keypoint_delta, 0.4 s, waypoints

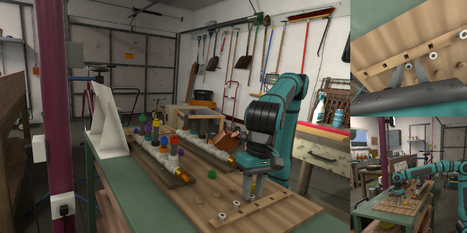R 240 331 528, 0 100 0, -94 0 -34, 32. Camera 376, 1 22 98, 100 -6 0

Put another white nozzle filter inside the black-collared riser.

R500500500484501494516501505
